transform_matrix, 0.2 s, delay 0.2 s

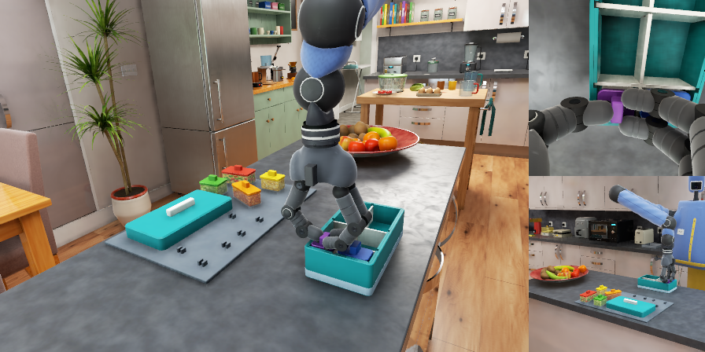R 535 151 66, -4 -1 -100, -97 -24 4, 6, tips 0 -15 157, 15 14 159, -15 13 159. Base. Camera 212 581 387, 69 -64 -34, -69 -72 -6
matrix: 0.239 -0.970 -0.042 0.535 -0.971 -0.239 -0.006 0.151 -0.004 0.042 -0.999 0.066; gripper: 0.006; thumb: 0.000 -0.015 0.157; index: 0.015 0.014 0.159; middle: -0.015 0.013 0.159
base: 0.000 0.000 0.000

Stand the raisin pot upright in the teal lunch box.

matrix: 0.239 -0.970 -0.041 0.535 -0.971 -0.239 -0.006 0.152 -0.004 0.041 -0.999 0.062; gripper: 0.000; thumb: 0.000 -0.010 0.155; index: 0.015 0.009 0.157; middle: -0.015 0.008 0.156
